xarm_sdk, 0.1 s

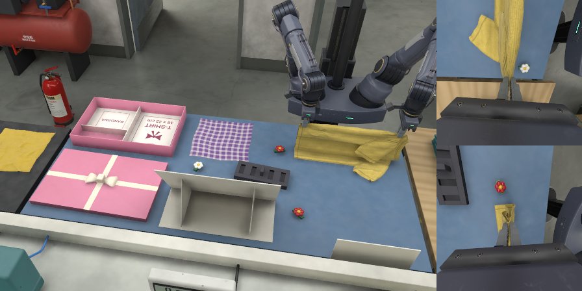R 423 -173 168, -11 0 -99, -99 0 11, 4. L 425 207 169, -11 0 -99, -99 1 11, 4. Base. Camera 1704 -332 1213, -72 -11 -69, -16 99 0
right.set_servo_cartesian([423.0, -172.8, 168.4, 173.9, 0.0, -90.2])
right.set_gripper_position(30)
left.set_servo_cartesian([424.8, 206.9, 168.7, 173.9, -0.1, -90.6])
left.set_gripper_position(31)
base.move(0.0, 0.0, 0.0)

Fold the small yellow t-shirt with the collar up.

right.set_servo_cartesian([420.9, -172.6, 169.6, 174.0, -0.1, -90.2])
right.set_gripper_position(45)
left.set_servo_cartesian([423.5, 206.9, 169.7, 174.0, -0.1, -90.6])
left.set_gripper_position(46)
base.move(-0.1, -0.2, 0.0)
